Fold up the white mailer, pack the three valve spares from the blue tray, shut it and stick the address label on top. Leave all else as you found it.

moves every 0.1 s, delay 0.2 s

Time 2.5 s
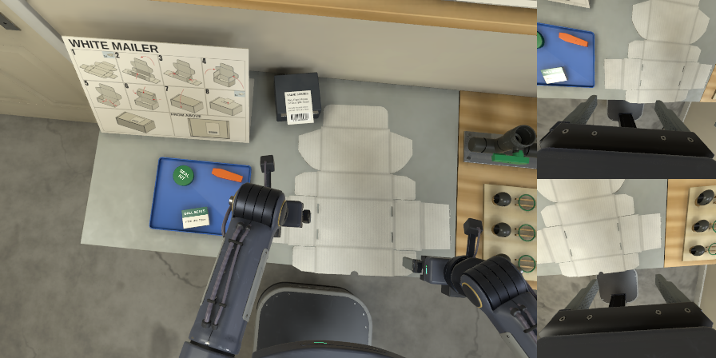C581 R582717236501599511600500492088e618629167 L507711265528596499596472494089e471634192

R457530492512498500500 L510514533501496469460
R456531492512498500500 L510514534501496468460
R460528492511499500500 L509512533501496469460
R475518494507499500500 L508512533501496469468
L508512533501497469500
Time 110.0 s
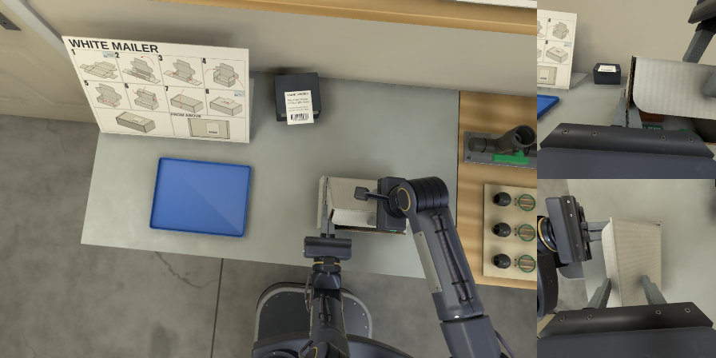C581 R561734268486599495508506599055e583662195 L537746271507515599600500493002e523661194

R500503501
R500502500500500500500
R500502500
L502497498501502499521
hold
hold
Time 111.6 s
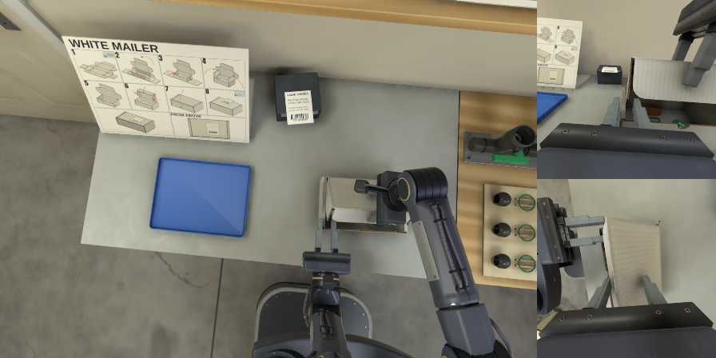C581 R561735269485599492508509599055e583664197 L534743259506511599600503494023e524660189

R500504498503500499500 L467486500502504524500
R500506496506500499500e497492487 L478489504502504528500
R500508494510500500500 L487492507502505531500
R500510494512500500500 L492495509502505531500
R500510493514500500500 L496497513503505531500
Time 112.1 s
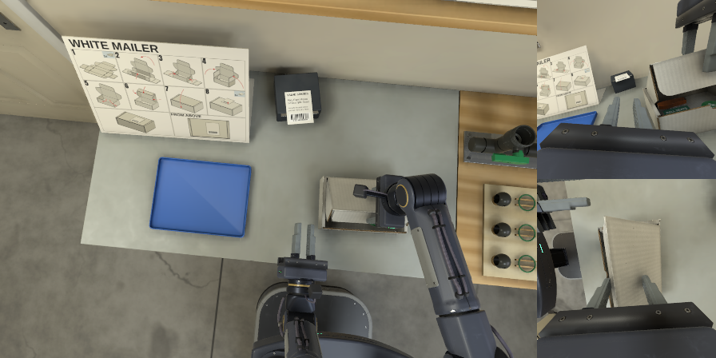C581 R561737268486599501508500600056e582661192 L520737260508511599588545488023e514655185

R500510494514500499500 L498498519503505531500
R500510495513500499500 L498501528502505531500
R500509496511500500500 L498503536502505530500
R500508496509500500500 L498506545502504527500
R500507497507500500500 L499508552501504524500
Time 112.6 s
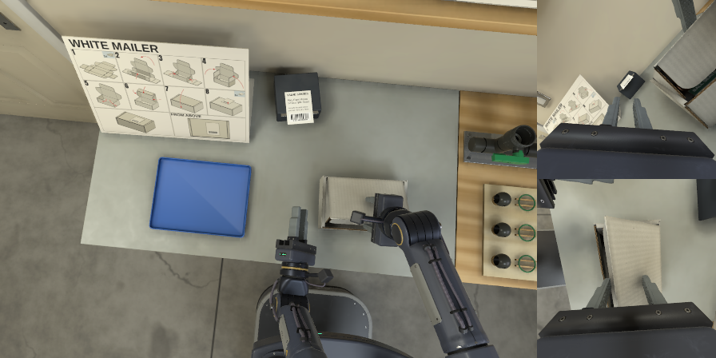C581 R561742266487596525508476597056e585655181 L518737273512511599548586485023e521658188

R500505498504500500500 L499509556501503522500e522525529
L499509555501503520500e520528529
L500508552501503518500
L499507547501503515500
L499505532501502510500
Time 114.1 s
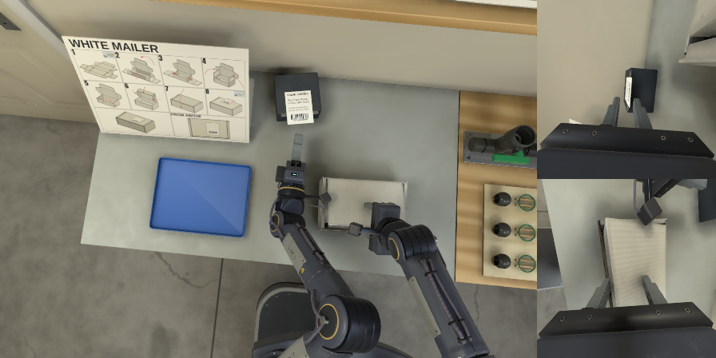C581 R561745262488597523506478597061e585654180 L519747318514508599499600492023e535684214

R500507497484500501500 L502502517
R500507497487500501500 L502500516
R500506498489500501500 L502500514
R500505499 L501499508
R500505499497500500500
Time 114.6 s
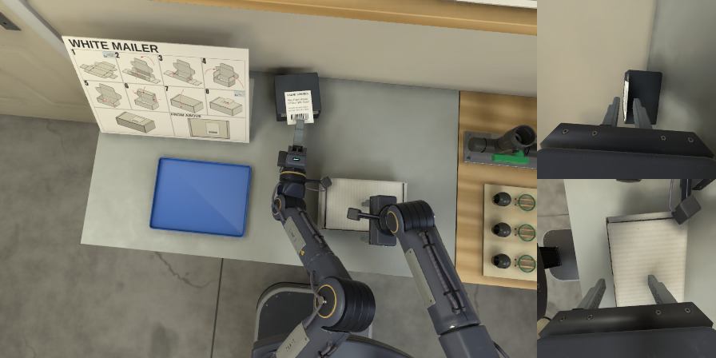C581 R560748261486599499506502600076e584659190 L521749328514506599499600494023e534690219

R500504499
R500504499e495503503
hold
hold
L500499500500500500477
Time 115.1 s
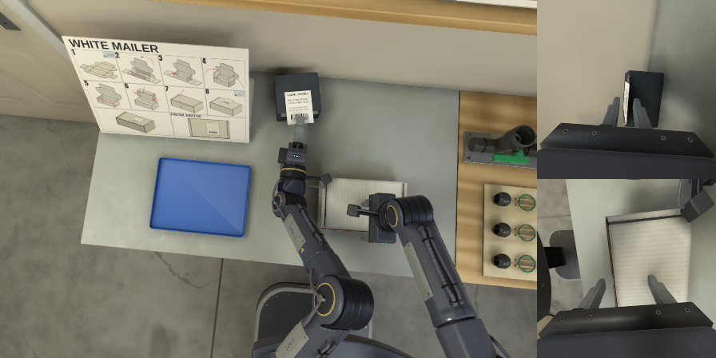C581 R560749261486599498506503600075e582660191 L521749329514506599499600494023e534690220

hold
hold
hold
hold
hold
R500503499 L500499498
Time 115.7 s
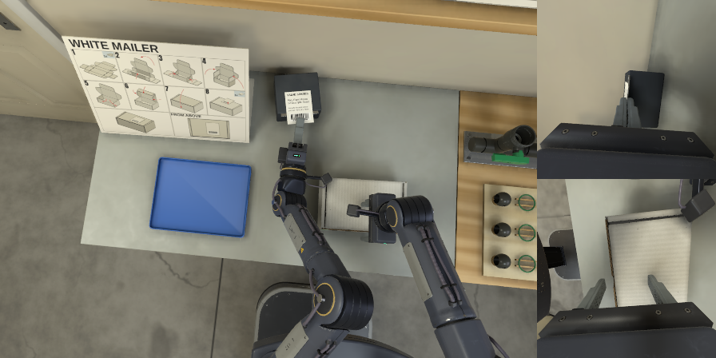C581 R560749261486599498506503600075e582660191 L521749329514506599499600494000e534690220

R500495499 L500495495
R501485500 L499491490
R503479505499500500500 L498485484
R505480511500500499500 L498482479499500500500
R508485518501500498500 L499480471498500500500
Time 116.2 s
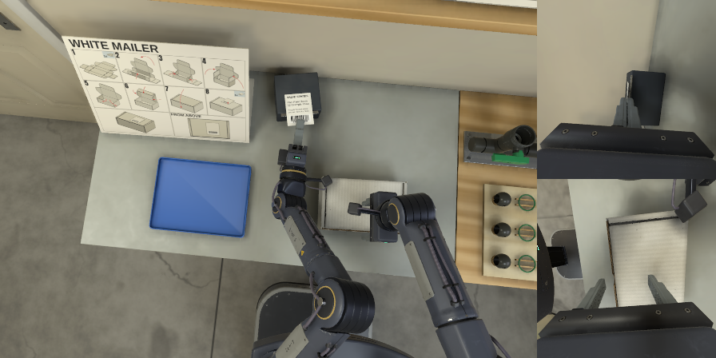C581 R561744262486599496506504600076e583660191 L520746325514506599499600494000e534687217

R510489522502500498500 L500479464497500500500
R511491524502500498500 L502478454497501501500
R511491523501500498500 L504478449498502501500
R511491524501500498500 L505477445499502500500e496468457
R510491524502500498500 L506478445499502500500e494471454
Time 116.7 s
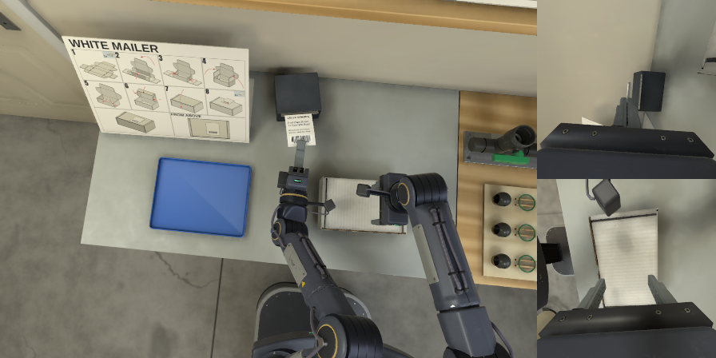C581 R566738273490599498506502600076e583664198 L520735305515511598498599490000e532670200

R510491524502500498500 L510480445499503500500
R510492521502500498500 L514484446499503500500
R506495513 L524491451498503501500
L534498456498504501500
L544508466498504501500
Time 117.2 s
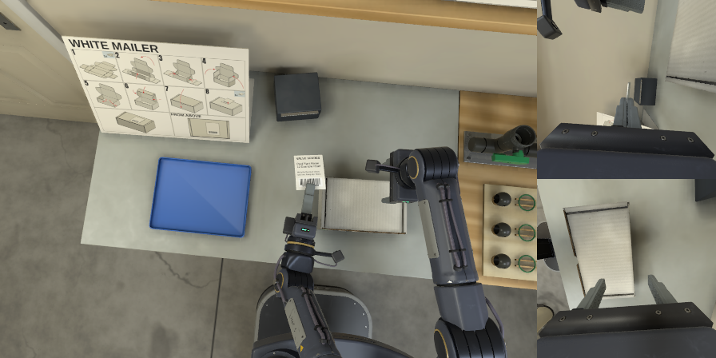C581 R571735284493600501506500600076e583671206 L527727277520513597497599487000e528656174

L548516477498504500500
L550520485498504500500
L545520490499503500500
L538517495499502501500
L530514498
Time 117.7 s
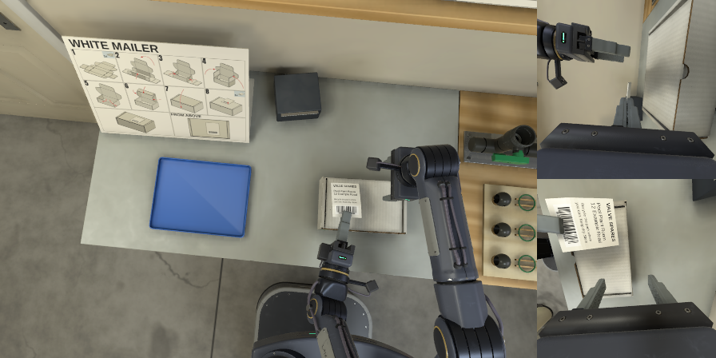C581 R572735285493600501506500600076e583671206 L551734265526517595496599484000e543663161

L519509500
L510505500
L504501499
hold
hold
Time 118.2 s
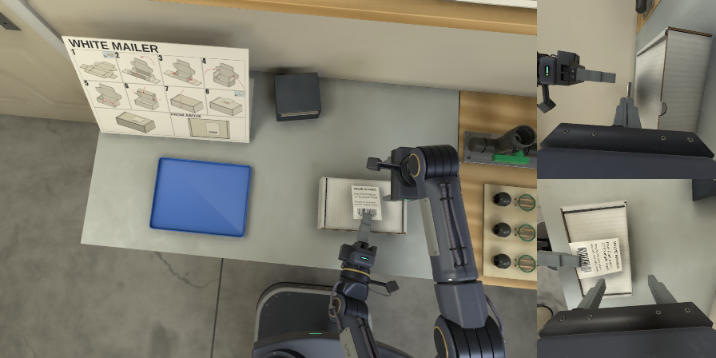C581 R572735285493600501506500600076e583671206 L560739265527518595495598483000e550669158

hold
hold
hold
L498499500
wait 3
R492502496500500498460 L500506498
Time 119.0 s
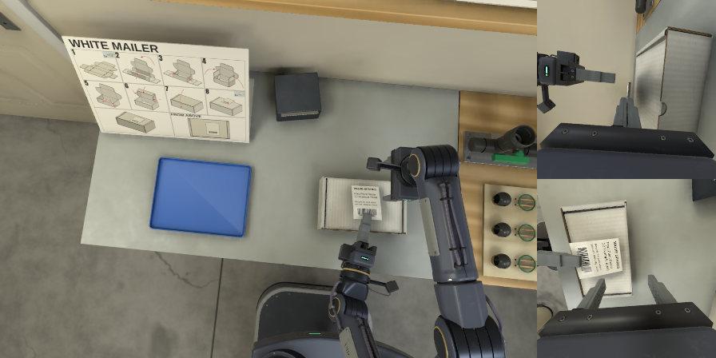C581 R572735285493600501506500600076e583671206 L560739265527518595495598483000e550669159

R485505492500501497460 L501513498
R481507490500501496460 L500516498
R482508491500500496460e483500495 L500514499
R484513492500500497460 L500509499
R488518494500500498460
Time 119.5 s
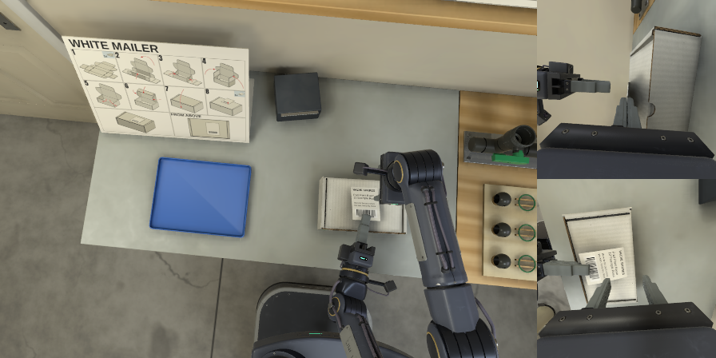C581 R565737282498600501506500600042e577670204 L560745264527518595495598483000e555674161

R494521496500500499466
R497522498
R500520499
R500515499
R500508499
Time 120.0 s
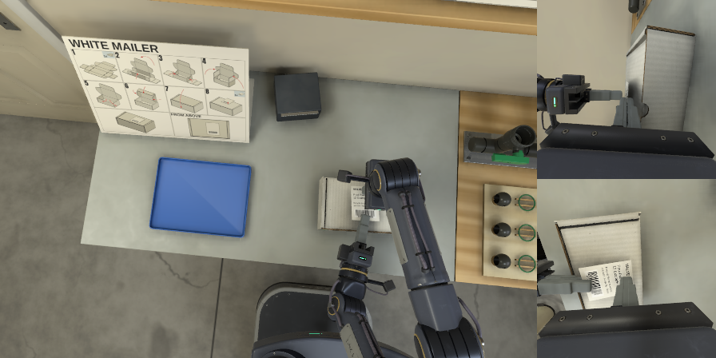C581 R562748280500600501507499600000e574672204 L560746264527518595495598483000e555674161

hold
L500500498500501500500
hold
hold
L500499499500500501510
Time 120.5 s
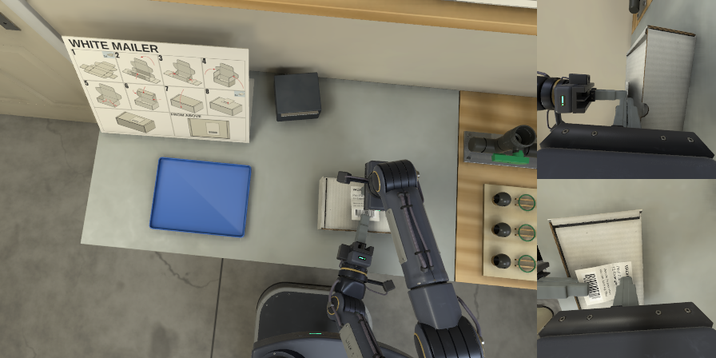C581 R562749280499600501507499600000e575672205 L560746264527517595496598483000e555674162

L500499499500500501509
hold
hold
hold
hold
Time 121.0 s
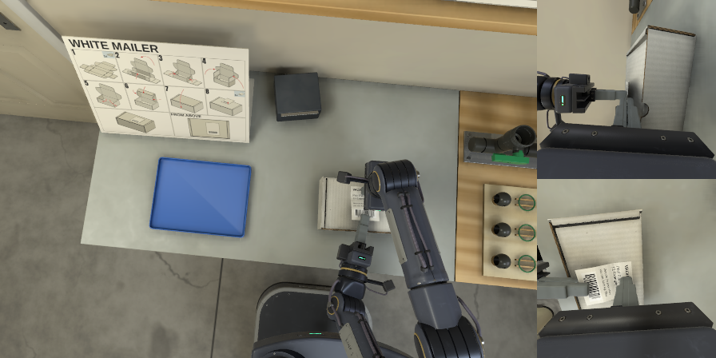C581 R562749280499600501507499600000e575672205 L560746264527518595496598483009e555674162

L500499498
L500497495
L499496491
L497496486
L494496482
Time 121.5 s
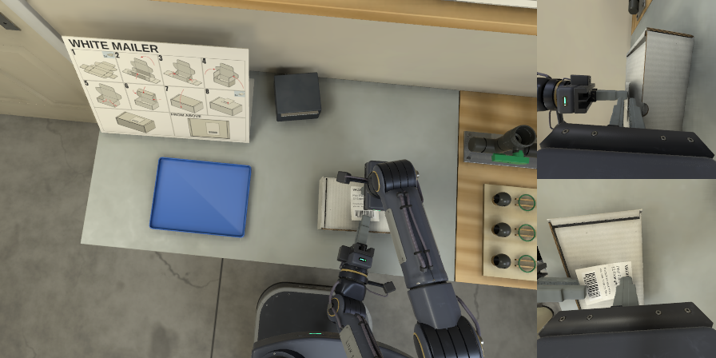C581 R562749280500600501507499600000e574672205 L560745262527518595495598483008e555673160

L481494487
R499503498 L467492496
R499497496 L458491504
R499491491 L456490508499500500500
R499492486 L455488513498500500500
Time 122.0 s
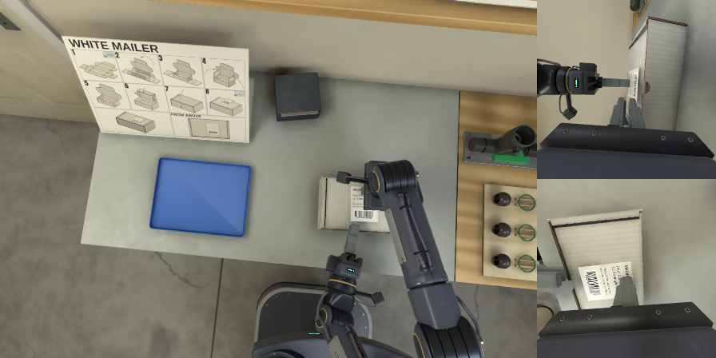C581 R562749280500600501507499600000e574671204 L548742259527518595495598483008e548667162

R499497483 L454486517496500501500
R499506488 L454486520496500501500
R499510495 L455486520496500501500
R500509499 L456486520496500501500
R500503499 L457486519496500502500
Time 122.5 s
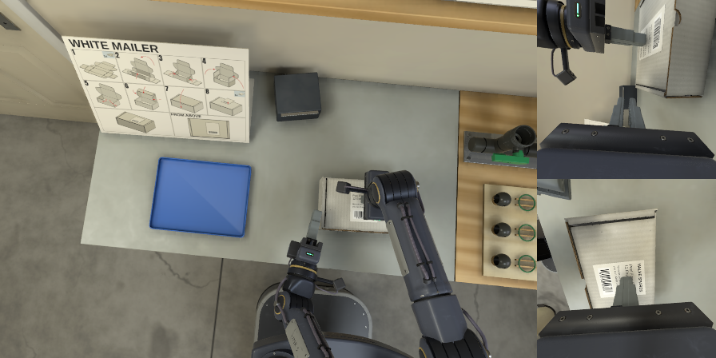C581 R561750274500600501507499600000e575668200 L524736268527524593494597477008e524655175

R500497496 L456486520496500502500
R500491493 L459487519496500501500
R499492487e498493489 L473491511
R499498484
R500506488
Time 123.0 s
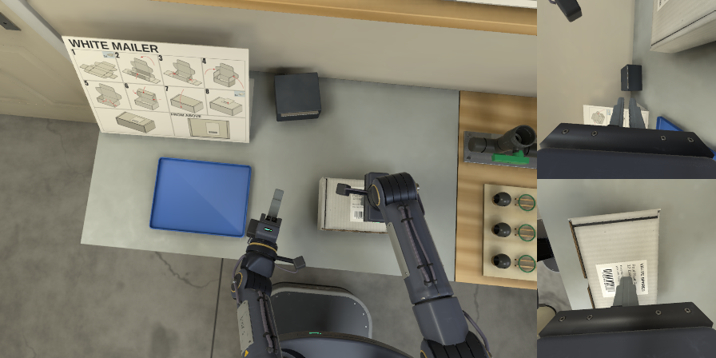C581 R561748272500600501507499600000e575666197 L503729278527531591492595470008e499650177

R501511495 L502499499
R501509499
R501503499 L500499499
R500497496
R500492492
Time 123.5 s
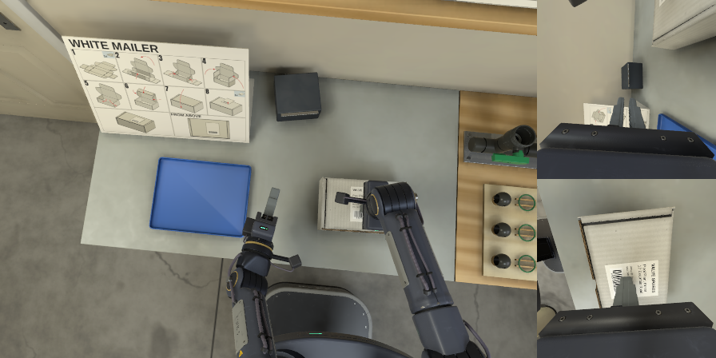C581 R561750269500600501507499600000e575665196 L503729278527531591492595470008e499650177

R500492486
R500498483
R500506488
R500511496
R500508499
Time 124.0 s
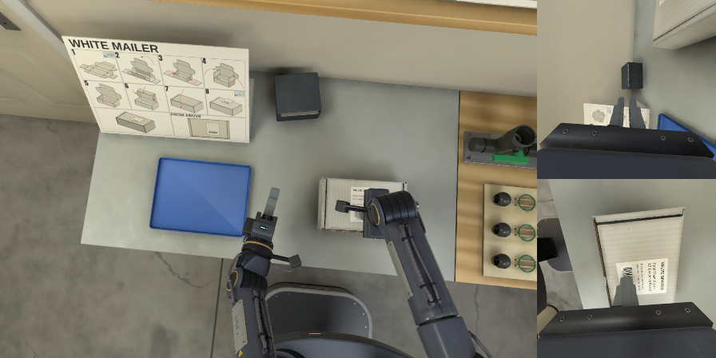C581 R560749263500600501507499600000e576662191 L503729278527531591492595470008e499650177

R500505499
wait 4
L501499499
L502499499
hold
hold
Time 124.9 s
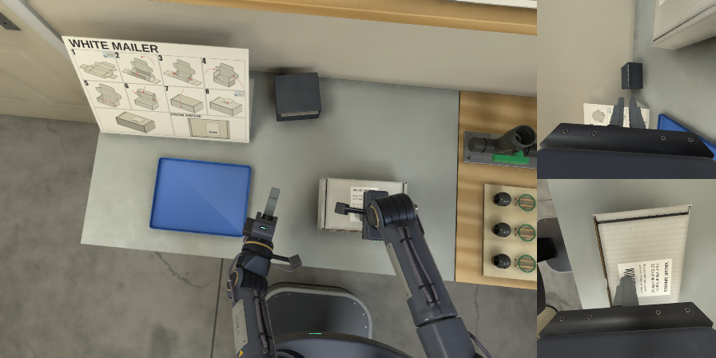C581 R560750263500600501507499600000e576662192 L504729278527531591492595470008e500650177

hold
R500488499500500500540 L500499499500500500540
R502471499500500500540 L500499499500500500540
R511458497500500500540 L500499499500500500540
R522458494500500500540e513489487 L500499498500500500540
R534462493500500500540 L501499499500500500540
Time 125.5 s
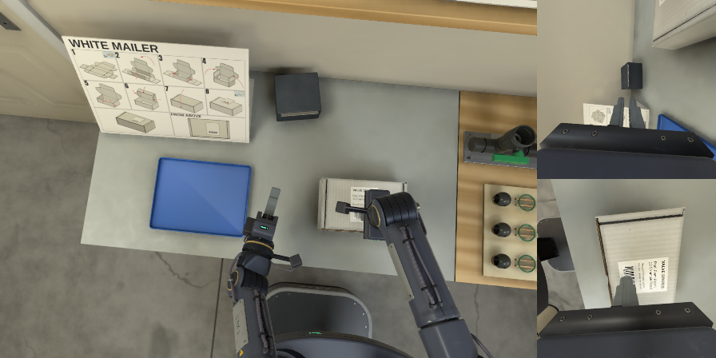C581 R561742263500600501507499600001e578660189 L504729278527531591492595470008e499650177

R542465492500500500540 L501499499500500500540
R548466491500500500540 L501499499500500500540
R546467491500500500528 L500499499500500501528
R542470492
R537474493
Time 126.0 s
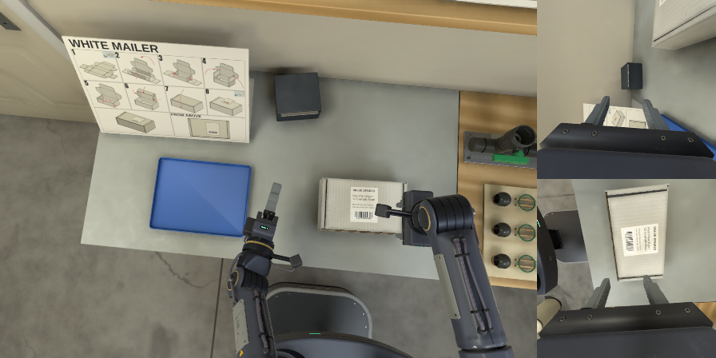C581 R581723259500600501506499600073e591654181 L504729278527531591492595470074e499650177

R525482494
R514490496
R506496498
hold
hold
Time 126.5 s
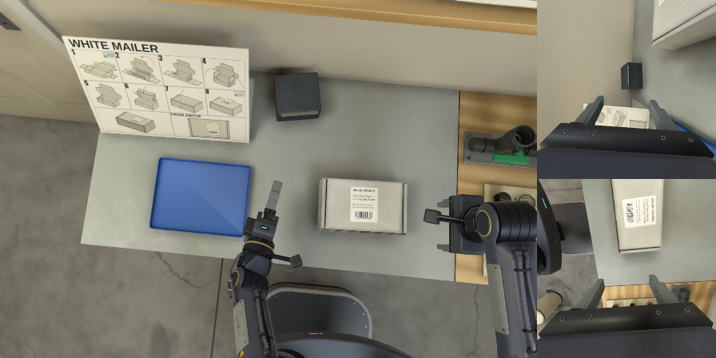C581 R595713257500600501507499600080e597653178 L504729278526531591491595470080e500650177

hold
hold
hold
hold
hold
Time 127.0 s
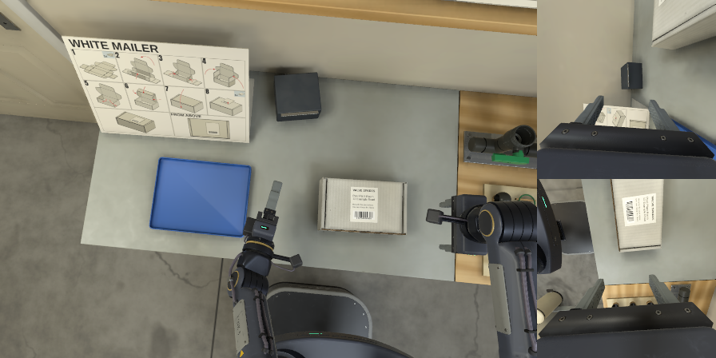C581 R595713257500600501507499600080e597653178 L504729278526531591491595470080e500650177

hold
hold
hold
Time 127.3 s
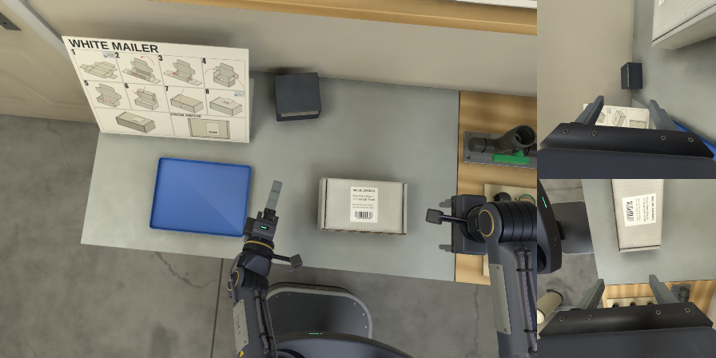C581 R595713257500600501507499600080e597653178 L504729278526531591491595470080e500650177

R500499499
done
